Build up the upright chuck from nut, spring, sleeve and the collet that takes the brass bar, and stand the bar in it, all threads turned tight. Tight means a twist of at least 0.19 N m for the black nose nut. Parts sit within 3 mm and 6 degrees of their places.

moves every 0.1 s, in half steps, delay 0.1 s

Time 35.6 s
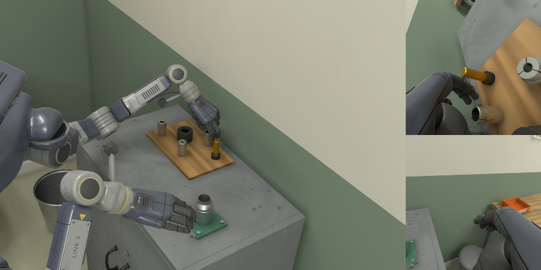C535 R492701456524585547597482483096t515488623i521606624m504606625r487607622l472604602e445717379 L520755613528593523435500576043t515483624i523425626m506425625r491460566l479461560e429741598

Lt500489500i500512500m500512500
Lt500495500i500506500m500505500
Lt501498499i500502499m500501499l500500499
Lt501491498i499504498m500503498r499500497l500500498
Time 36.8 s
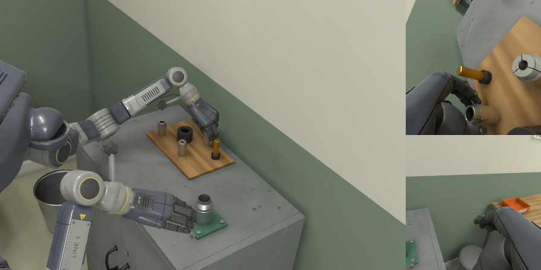C535 R492701456524585547597482483096t515488623i521606624m504606625r487607622l472604602e445717379 L520754613528593523435500576027t515476624i524434626m507433625r490460559l479461554e430741598

L496418478500506500500
L495410454500508500500r500499498l500499498
L493416428500510500500
L493434410500510500500
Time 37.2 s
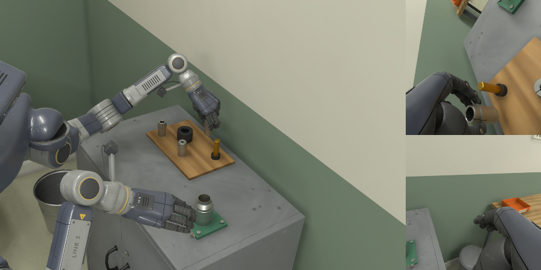C535 R492701456524585547597482483096t515488623i521606624m504606625r487607622l472604602e445717379 L520739606529593522439500580027t515476624i524434626m507433625r490459557l479460552e432733600

L493452399499510502500r499499499l500499499e516488495
L492468392499510502500e517494493
L491478389499510502500e519504490
L492490387497510501500e523508487
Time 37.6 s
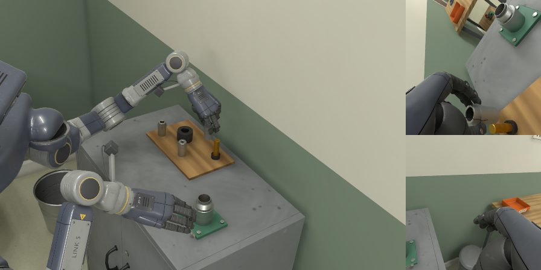C535 R492701456524585547597482483096t515488623i521606624m504606625r487607622l472604602e445717379 L519730584529594520445500584027t515476624i524434626m507433625r490458556l478459551e435731599

L492494387498510499500
L492496387500510500500
L492498387499512502500
L492498387499512502500e537500477
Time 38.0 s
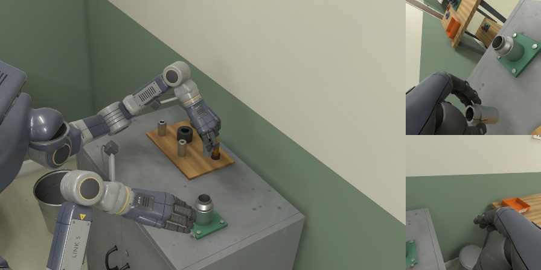C535 R492701456524585547597482483096t515488623i521606624m504606625r487607622l472604602e445717379 L518729560530594517452500588027t515476624i524434626m507433625r490458556l478459551e440733596

L492498387500510500500t502483495r500499500e538498475
L492500387500510500500e539496473
L491502389497510501500e541494470
L492504400497508501500e540494467
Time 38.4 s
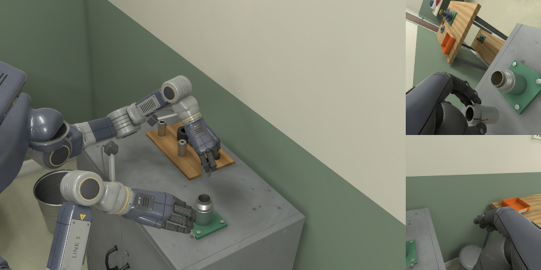C535 R492701456524585547597482483096t515488623i521606624m504606625r487607622l472604602e445717379 L517730536531594514459499591027t515476624i524434626m507433625r490457556l478459551e449732590

L493504415500508500500e534498470
L494508443e523500478
L495508470e510504490
L497504489
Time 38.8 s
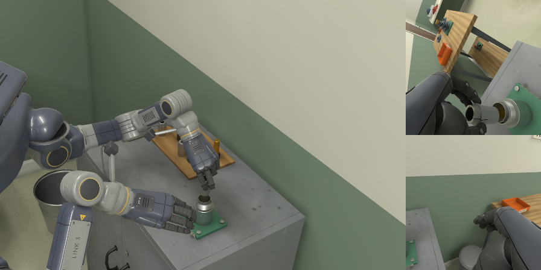C535 R492701455524585547597482483096t515488623i521606624m504606625r487607622l472604602e445717379 L516732520531594513463499593027t515475624i524434626m507433625r490457556l478459551e456731584

L497500496
hold
hold
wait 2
L496498503
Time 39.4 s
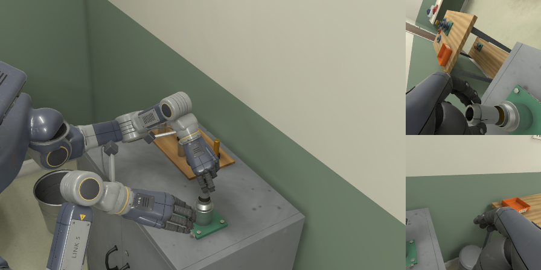C535 R492701455524585547597482483096t515488623i521606624m504606625r487607622l472604602e445717379 L516732519531594513463500593027t515475624i524434626m507433625r490457556l478459551e456732584

hold
hold
hold
L498504499
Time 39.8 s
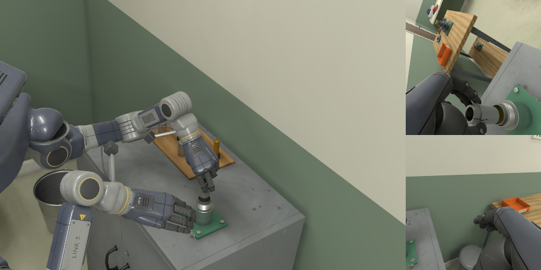C535 R492701455524585547597482483096t515488623i521606624m504606625r487607622l472604602e445717379 L516733519531594513463500593027t515475624i524434626m507433625r490457556l478459551e456732584

L499510497
L497514496
L496516498
L497522501
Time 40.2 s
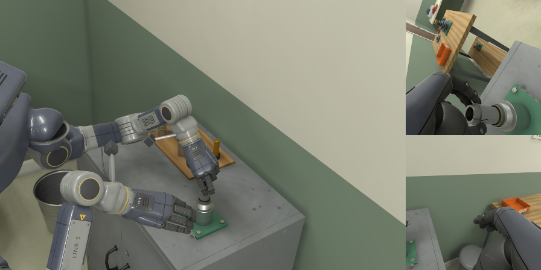C535 R492701455524585547597482483096t515488623i521606624m504606625r487607622l472604602e445717379 L516735519531594513463500593027t515475624i524434626m507433625r490457556l478459551e456734584

L497526501
L497524501
L497520501
L497512501
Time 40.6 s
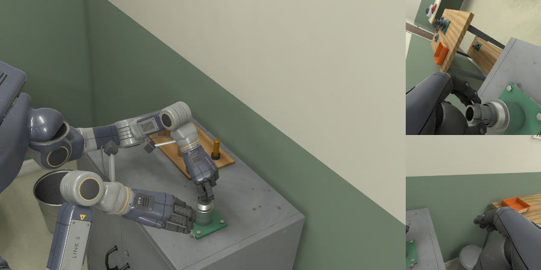C535 R492701455524585547597482483096t515488623i521606624m504606625r487607622l472604602e445717379 L516741519531594513463500593027t516475624i524434626m507433625r490457556l478459551e454738584

L497508501t501487498i499508498m500506499
Lt500496499i500503499m500502499
L498496499t500501500i500499500m500499500
Lt500502500i500498500m500498500
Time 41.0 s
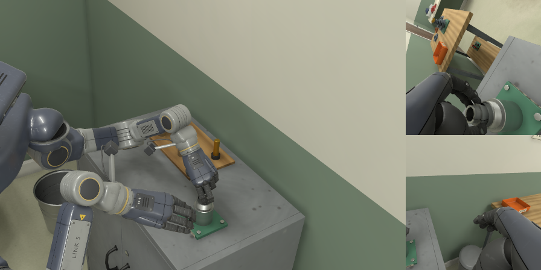C535 R492701455524585547597482483096t515488623i521606624m504606625r487607622l472604602e445717379 L516743519531594513463500593029t516477624i524433626m507433625r490457556l478459551e453740584

Lt500503500i500496500m500497500
Lt500504500i500496500m500496500
Lt500505500i500491500m500492500r500502503l500500503
Lr500503504l500501503
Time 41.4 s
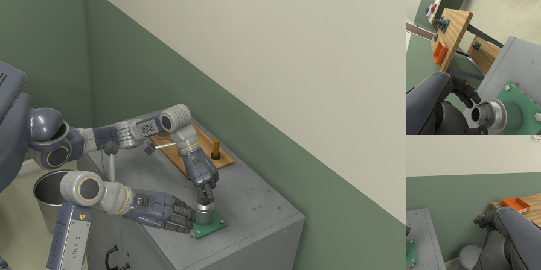C535 R492701455524585547597482483096t515488623i521606624m504606625r487607622l472604602e445717379 L516742519531594513463500593036t515480624i524429626m507429625r490457556l478459551e453739584

Li499496499r500502507l501502506
Lt499500500m500499500l500501504
L497490501t500508500i500493500m500492500r500500504l500500503
L496480500t500515500i500485500m500485500l500500502
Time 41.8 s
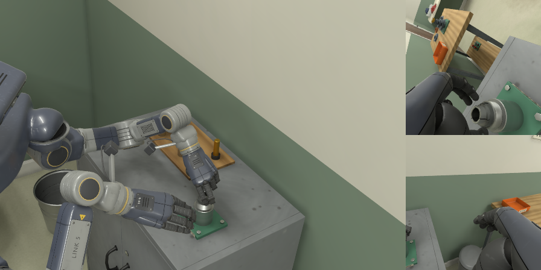C535 R492701455524585547597482483096t515488623i521606624m504606625r487607622l472604602e445717379 L516742519531594513463500593045t515483624i523423625m507423625r490460563l478460557e453739584

L495462504499496502500t500514500r500500502
L495444513499490502500r500500502e507460508
L494442537498482504500l501500501e499456515
L488452564496472507500e481468526
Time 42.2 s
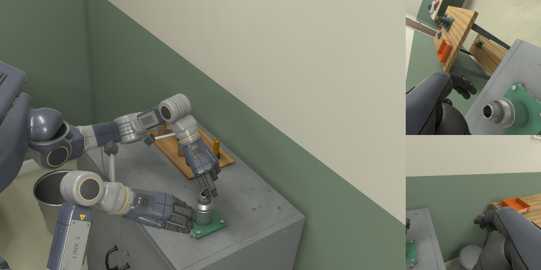C535 R492701455524585547597482483096t515488623i521606624m504606625r487607622l472604602e445717379 L515732523528595514456500590074t515497624i524409625m507409625r490460566l478460558e454732586

L485468583496468507500
L485482592494466506500l500501501
L486498594494464506500
L486506594494464508500
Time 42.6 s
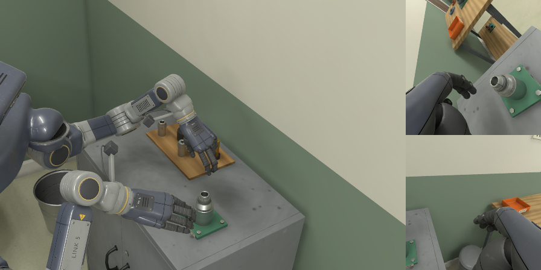C535 R492701456524585547597482483096t515488623i521606624m504606625r487607622l472604602e445717379 L513728540521597516438501578074t515498624i523409625m507409625r490460566l479461559e449730591

L484510594494466506500e451510528
L484512594494466506500e449510527
L484516594494464506500e452514522
L484518594493464505500e458516516
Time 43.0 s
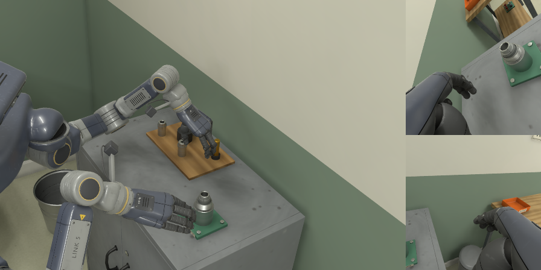C535 R492701456524585547597482483096t515488623i521606624m504606625r487607622l472604602e445717379 L510731561512598515419500559074t515498624i523409625m507409625r490460566l478461560e438733597

L484518594493466505500e456516515
L484518594494466503500
L484518594494464503500
L484518594492464502500
